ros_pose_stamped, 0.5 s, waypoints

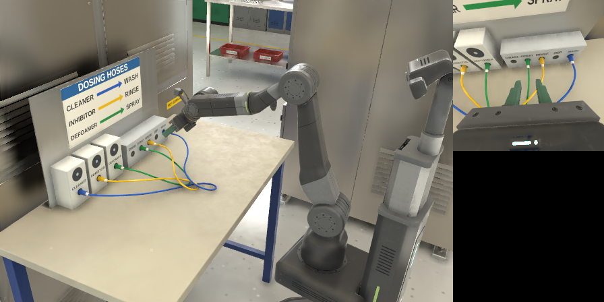R 700 69 972, 69 14 -71, 20 -98 0, 30. Base. Camera -345 1119 1693, 52 -71 -48, -79 -61 3
pose: {position: {x: 0.6997, y: 0.0685, z: 0.9720}, orientation: {x: -0.921, y: -0.095, z: -0.376, w: 0.038}}
gripper: {position: 0.0303}
base: {forward: 0.0000, left: 0.0000, turn_left: 0.000}

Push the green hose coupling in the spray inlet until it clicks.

pose: {position: {x: 0.6572, y: 0.0598, z: 1.0087}, orientation: {x: -0.922, y: -0.095, z: -0.374, w: 0.038}}
